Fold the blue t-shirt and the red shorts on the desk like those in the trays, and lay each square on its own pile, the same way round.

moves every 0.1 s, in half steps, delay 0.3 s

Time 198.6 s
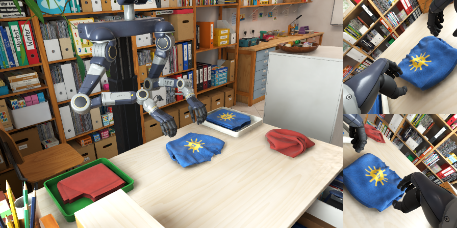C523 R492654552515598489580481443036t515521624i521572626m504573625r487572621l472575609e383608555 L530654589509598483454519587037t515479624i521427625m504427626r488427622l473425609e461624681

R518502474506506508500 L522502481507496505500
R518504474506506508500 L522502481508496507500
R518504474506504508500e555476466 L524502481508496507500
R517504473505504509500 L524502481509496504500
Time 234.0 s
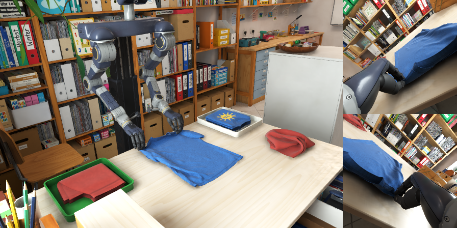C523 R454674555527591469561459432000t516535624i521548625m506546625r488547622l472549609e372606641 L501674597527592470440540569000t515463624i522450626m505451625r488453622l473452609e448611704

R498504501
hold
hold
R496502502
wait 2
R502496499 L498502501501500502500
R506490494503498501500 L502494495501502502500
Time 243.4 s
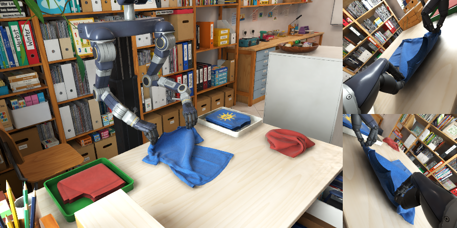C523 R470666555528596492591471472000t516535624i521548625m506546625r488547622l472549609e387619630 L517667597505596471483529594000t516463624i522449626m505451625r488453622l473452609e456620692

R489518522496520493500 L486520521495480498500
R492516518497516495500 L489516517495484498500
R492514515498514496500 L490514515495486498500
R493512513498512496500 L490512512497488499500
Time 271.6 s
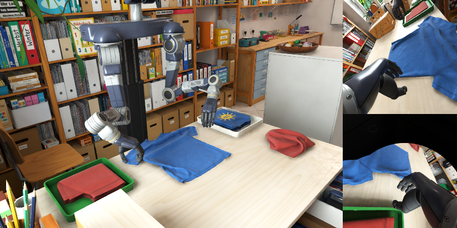C523 R450655496503600501594497533036t515521624i521572625m504572625r487573621l472575609e427627557 L542655581499600497540504592036t515479624i521428625m504428625r487427622l472425609e491628643

hold
hold
hold
R509500500 L502500495
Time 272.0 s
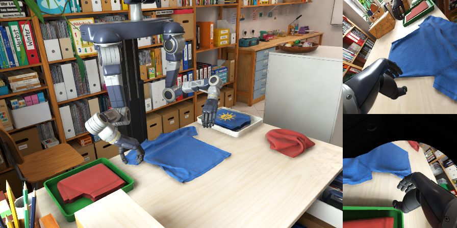C523 R450655495503600501594497533036t515521624i521572625m504572625r487573621l472575609e427627556 L542655580498600497540503592036t515479624i521428625m504428625r487427622l472425609e491628643

R523500497 L507500483
R536502492500502500500 L513502473
R546502489 L515502465
R553502490500502500500 L517504459
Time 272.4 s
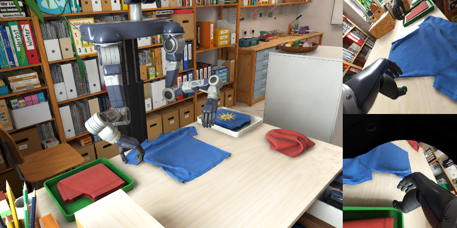C523 R451655495503600501594497533036t515521624i521572625m504572625r487573621l472575609e427627556 L542655579498600497540503592036t515479624i521428625m504428625r487427622l472425609e492628643

R556502490 L518504458
R556504490499502498500 L518504458
R555504493 L518504457
R554504496499502498500 L516506457
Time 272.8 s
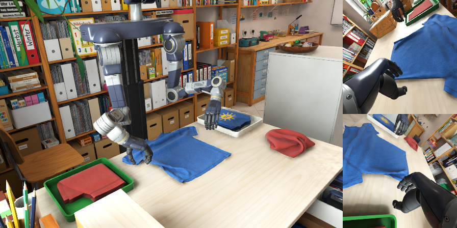C523 R459655492503600501595497532036t515521624i521572625m504572625r487573621l472575609e429627554 L545655573498600497540503592036t515479624i521428625m504428625r487427622l472425609e498628639

R554506496 L517506459
R554506498500502500500 L517506459
R554508498 L517508459
R553514501500502500500 L517512459
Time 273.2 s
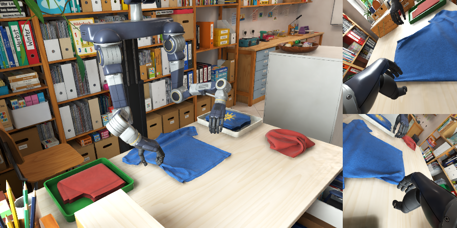C523 R472656490503600501595497531036t515521624i521572625m504572625r487573621l472575609e432626552 L550656563498600497540503592036t515479624i521428625m504428625r487427622l472425609e505628633

R551518502499502498500 L515518460
R552522504499502498500 L514522463
R550524505 L514526463
R548526508 L512528464
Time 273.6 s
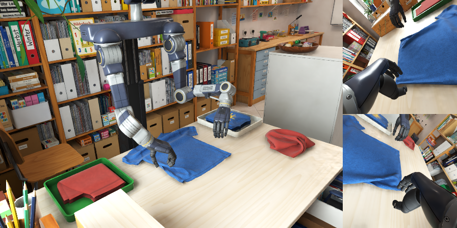C523 R486658489502600501595497530036t515521624i521572625m504572625r487573621l472575609e435625550 L554658552498600497540503592036t515479624i521428625m504428625r487427622l472425609e511626627

R543526509499502498500 L512526467
R533522507 L508520477
R522516507 L504514486
R510508506 L501508493
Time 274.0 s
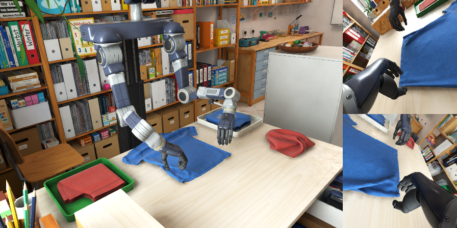C523 R497663489503600501596497529036t515521624i521572625m504572625r487573621l472575609e437624549 L558663543498600497540503592036t515479624i521428625m504428625r487427622l472425609e515624622

hold
hold
hold
hold
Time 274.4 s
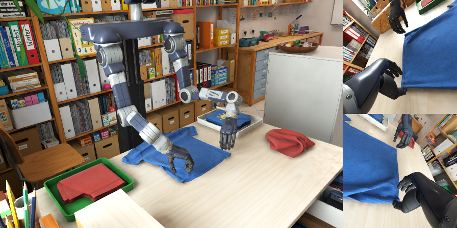C523 R503667490503600501596497529036t515521624i521572625m504572625r487573621l472575609e439624549 L560666539498600497540503592036t515479624i521428625m504428625r487427622l472425609e517623619

hold
R496506502t500501500i500499500m500499500r500499500l500499500 L497506504t500497500i500501500r501501500l500501500
R496510502 L497510504t501492499i500504500m500501500
R496516502 L497516504t500497500i500501500r500501500
R496518502500500500500 L499518503500502500500t500502500
R496520502 L497520504
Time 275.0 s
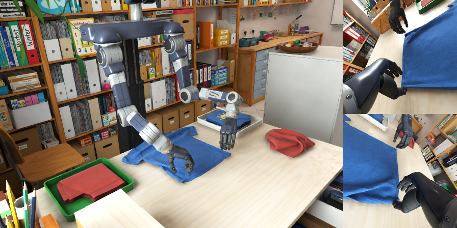C523 R503667490503600501596496529035t515521624i521572625m504572625r487573621l472575609e439624549 L560667539498600497540503592036t515478624i521428625m504428625r487427622l472425609e517623620

R498520501 L499520503
R496520502500498500500 L497520504
R496520502 L497518504
R497520504 L497520504
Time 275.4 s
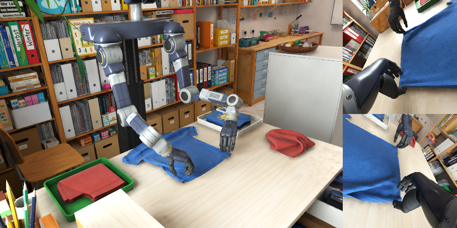C523 R503671490503600501596497529034t515522624i521571625m504571625r487572621l472574609e439624549 L560671539498600497541503591033t515477624i521429625m504429625r487428622l472426609e517623619

R499518503 L500520504499502498500
R498516501 L499516503
R496512502 L497512504
hold
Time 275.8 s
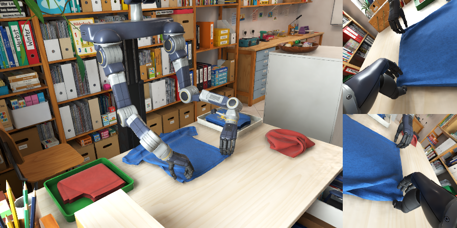C523 R503675490503600501595497530034t515522624i521571625m504571625r487572621l472574609e439624548 L560675539498600497541503591034t515478624i521429625m504429625r487428622l472426609e517623620

hold
hold
Rt500505500i500495500m500496500r500495500l500494500 Lt500496500i500505500m500504500r500505500l500506500
hold
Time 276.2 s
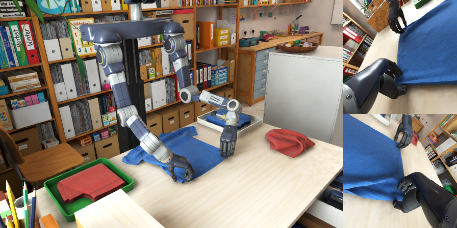C523 R503677490503600501595497530034t515522624i521571625m504571625r487572621l472574609e439623548 L560677539499600497542503591034t515478624i521429625m504429625r487428622l472426609e518623619

Ri500495500m500496500r500495500l500495500 Lt500496500i500505500m500504500r500505500l500505500
Rt500505500i500495500m500496500r500495500l501495500 Lt500496500i500505500m500504500r500505500l500505500
Rt500505500i500495500m500496500r500495500l501495500 Li500505500m500504500r500505500l500505500
Rt500505500i500495500m500496500r500495500l500495500 Lt500496500i500506500m500504500r500505500l500505500
Rt500506500i500494500m500496501r500495500l500496500 L497504504t500496500i500506500m500504500r500505500l500505500
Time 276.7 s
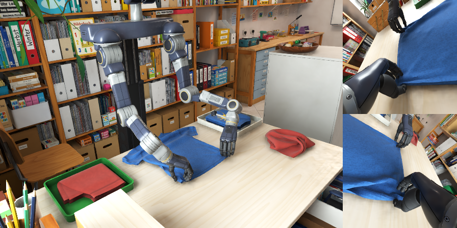C523 R503677490503600501595497530027t515525625i521567625m504568625r487567621l472568609e439623548 L560677539499600497542503591027t515474624i521433625m504433625r487433622l472432609e518623619

Rt500506500i500494500m500496501r500495500l500496500 Lt500496500i500506499m500504500r500505500l500504500
Rt500506500i500494500m500495500r500495500l500495500 Lt500496500i500507499m500504500r500505500l501504500
R497506504t500506499i500493499m500494499r500495500l500495500 Lt500496500i500506499m500504500r500505500l501505500
Rt500506499i500493499m500494499r500495500l500495500 Lt500496500i500505500m500504500r500505500
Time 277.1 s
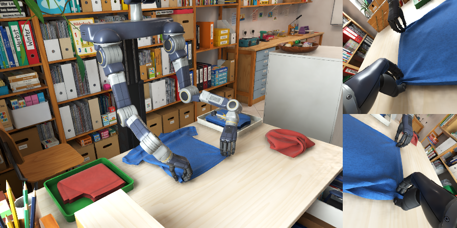C523 R503677490503600501595497530017t515530625i521561626m504563625r487560622l472562609e439623548 L560677539499600496542504591017t515470624i521438626m504438625r487439622l472438609e518623619

Rt500505500i500493500m500495500r500495500l500495500 Lt500496500i500506500m500504500r500505500l500504500
Rt500504500i500494499m500495500r500495500l500495500 Lt500495500i500506500m500505500r500505500l500504500
Rt500505500i500499499m500495500r500495500l500495500 Lt500495500i500508499m500505500r500506500l500504500
Rt500508499m500494499r500496500 Lt500494500i500504499m500505500l500504500
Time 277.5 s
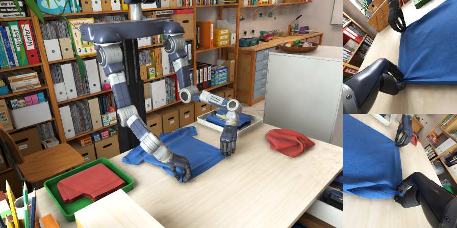C523 R503677490504600501595496530003t515537624i521555626m504556625r487554622l472556609e439623548 L560677539499600496542504591008t515466624i521443626m504442625r487446622l473444609e518623619

Rt500503499m500493499 Lt500493500m500506500l500504500
Rt501514495i499491498m500496498 Lt500497499m500504499
Rt502526489i499484495m501493496 Lt502483494i499511496m500505497
Rt504536482i498479491m501491494 Lt503471488i498518493m500508496
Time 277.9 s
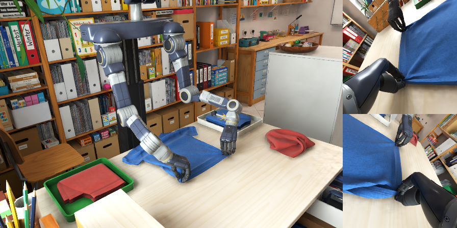C523 R503677490504600501595496530001t515538626i521555626m504553626r487548622l472550609e439623548 L560677539499600496542504591001t515464625i522448626m504447626r487452622l472448609e518623619

Lt505462482i497522490m501510495
hold
hold
hold
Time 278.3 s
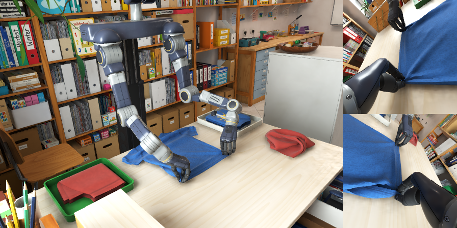C523 R503677490504600501595496530000t516539625i522553626m504553626r487547622l472549609e439623548 L560677539499600496542504591000t514463626i521449626m504448626r487453622l472451609e518623619

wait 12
L497506504
hold
hold
hold
R496502502 L497502504
R496496502 L497496504
R499488498 L501488502
R500482496 L503480501
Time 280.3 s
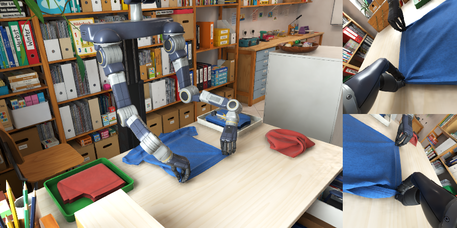C523 R503677490504600501595496530000t516540625i522553626m504553626r487547622l472549609e439623548 L560677539499600496542504591000t515463626i522449626m505448626r487453622l472451609e518623619

R503480494 L504480500
R505486493 L505486497
R508492489 L510492493
R509496486 L511496492
